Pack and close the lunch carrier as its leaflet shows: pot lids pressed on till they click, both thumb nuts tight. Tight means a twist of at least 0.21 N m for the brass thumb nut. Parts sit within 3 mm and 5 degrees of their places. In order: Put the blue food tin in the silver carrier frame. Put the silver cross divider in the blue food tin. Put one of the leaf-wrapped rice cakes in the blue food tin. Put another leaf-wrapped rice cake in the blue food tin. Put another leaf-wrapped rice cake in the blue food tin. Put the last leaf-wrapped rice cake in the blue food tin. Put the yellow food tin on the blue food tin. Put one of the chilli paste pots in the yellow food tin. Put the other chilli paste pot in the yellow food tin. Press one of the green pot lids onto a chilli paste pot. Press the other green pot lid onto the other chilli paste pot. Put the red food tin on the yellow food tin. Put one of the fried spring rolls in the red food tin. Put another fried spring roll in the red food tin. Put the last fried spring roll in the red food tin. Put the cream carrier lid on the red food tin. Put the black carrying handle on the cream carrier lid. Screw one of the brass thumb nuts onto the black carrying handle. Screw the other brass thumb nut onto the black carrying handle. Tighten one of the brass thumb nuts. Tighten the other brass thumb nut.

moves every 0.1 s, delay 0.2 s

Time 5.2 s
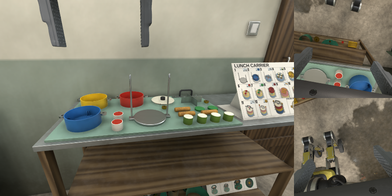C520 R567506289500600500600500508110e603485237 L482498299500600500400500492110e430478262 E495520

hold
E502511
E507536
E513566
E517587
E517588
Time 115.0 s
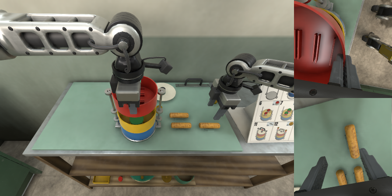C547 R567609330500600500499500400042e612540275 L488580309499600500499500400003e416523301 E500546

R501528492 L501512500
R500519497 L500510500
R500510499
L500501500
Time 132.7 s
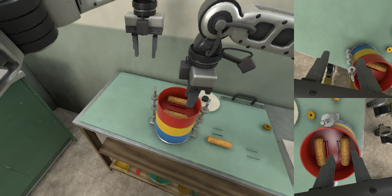C547 R533569314502600503495503400031e599526289 L496557357500600500598500482051e449513304 E500546

R523495496501481498500
R523495496501481498500
R522496496502481498500
R522498496502481497500
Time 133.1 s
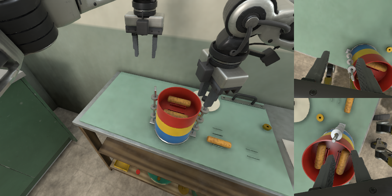C547 R542567312503600506520505402031e607526282 L496557357500600500598500482051e449513304 E500546

R523502496501481497500
R523508496501481497500
R522517495502481497500
R522526496502481497500
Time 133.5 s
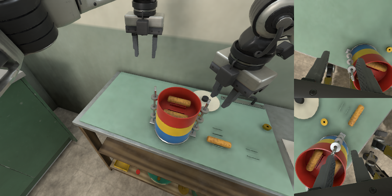C547 R552567310504599510548507412031e614527274 L496557357500600500598500482051e449513304 E500546

R523534496501482497500
R523539496501482496500
R523541496501481496500
R522541496501481496500
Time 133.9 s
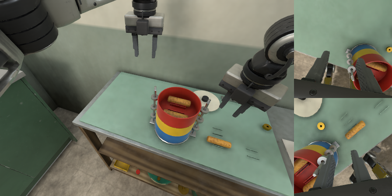C547 R561579308506599514570506429031e621532263 L496557357500600500598500482051e449513304 E500546

R522542495502481496500
R522540495502482496500
R519533496501485497500
R514525498500489498500
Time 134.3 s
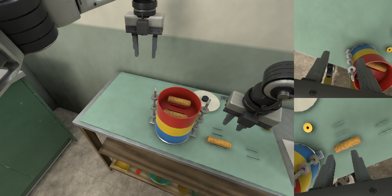C547 R571598306507598517588502452031e624536252 L496557357500600500598500482051e449513304 E500546

R507514499500494499500
hold
R500500500
hold
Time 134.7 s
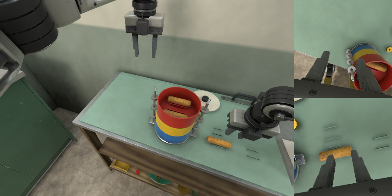C547 R576607306507598519594500465031e625536249 L496557357500600500598500482051e449513304 E500546

R499497500500500500540
R496486501500500500540e500493503
R493472501501500500540e499491503
R490461502501500500540
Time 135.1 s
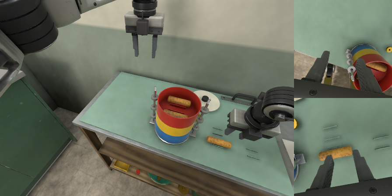C547 R575604306507598519594500465067e625535249 L496557357500600500598500482051e449513304 E500546

R488459501500500500534
R489473502
R492493501
R496518501
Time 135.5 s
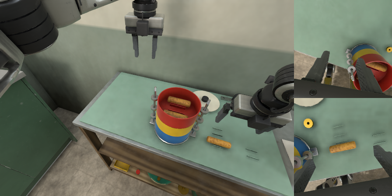C547 R571589306507598520594500465110e625533252 L496557357500600500598500482051e449513304 E500546

R499538501 L500500500
R500549500
R500552500
R500549499
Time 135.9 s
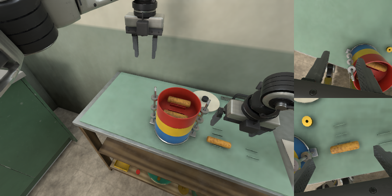C547 R570603307507598519594500465110e623537255 L496557357500600500598500482051e449513304 E500546

R500542499
R500531500
R500521500
R500511500
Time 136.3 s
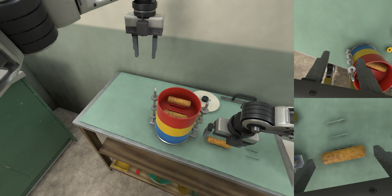C547 R570621307507598519594500465110e622543257 L496557357500600500598500482051e449513304 E500546

hold
hold
hold
R500499500500500500475
hold
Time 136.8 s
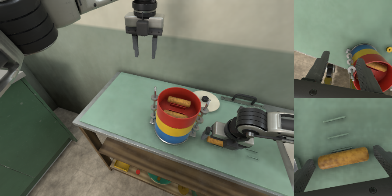C547 R570624307507598520594500465110e621544258 L496557357500600500598500482051e449513304 E500546

R500500500
hold
R500492500
R499476501500500500497e503488499
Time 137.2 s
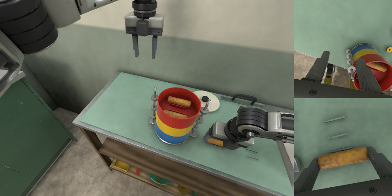C547 R570624307507598520594500465087e621544258 L496557357500600500598500482051e449513304 E500546

R498460502
R497450501
R496446501
R496444502
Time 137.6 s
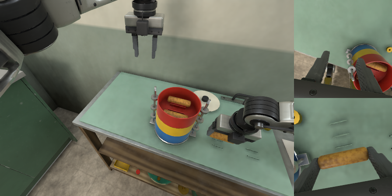C547 R569608307507598520594500465087e623538256 L496557357500600500598500482051e449513304 E500546

R496444502
R494444502
R490446504
R484448507
